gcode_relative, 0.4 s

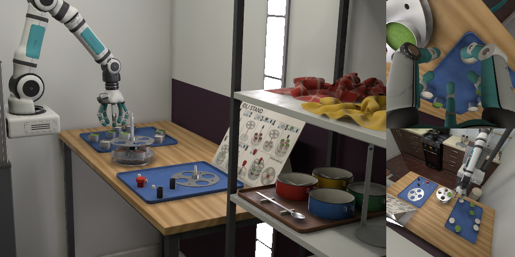R 437 34 141, 3 -3 -100, 28 96 -2, 67, tips 0 -41 147, 39 -13 147, 24 33 147, -24 33 146, -39 -12 147. Base. Camera -348 -2233 707, 45 86 -24, 89 -46 2

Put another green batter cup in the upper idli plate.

G91 G1 X-14.4 Y88.5 Z-25.0 A2.1 B-0.1 C12.2 S66.6
